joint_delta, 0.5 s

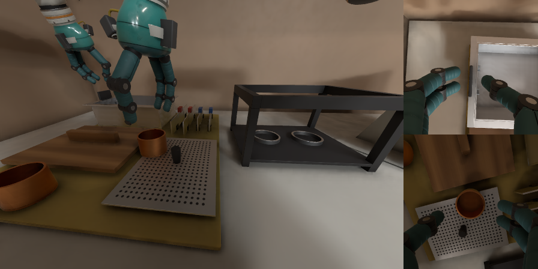R joints 105 38 -66 104 -94 88 -64, 454 34 112, 8 14 -99, 88 -48 0, 72, tips 0 -45 145, 12 44 147, -12 43 147. L joints 110 53 -79 55 -87 66 -81, 747 234 154, 41 -12 -91, -29 -96 0, 28, tips 0 23 145, 12 -22 146, -12 -22 146. Torso joints 414. Base. Camera 191 -17 176, 89 -17 -43, -19 -98 0

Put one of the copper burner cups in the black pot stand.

R483491486495474481500501t500500500i500500500m500500500 L500500500500500500499501t500500500i500500500m500500500
